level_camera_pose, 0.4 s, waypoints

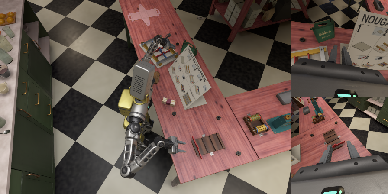R 225 1331 336, 85 53 -4, -4 0 -100, 46. L 232 1349 1310, 78 62 11, 13 0 -99, 15. Base. Camera 2547, -3 87 49, 100 3 0
R556833334585553496496500400046 L558837577578562511513500401015 B500500500

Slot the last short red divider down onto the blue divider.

L569826544578562493491500400015
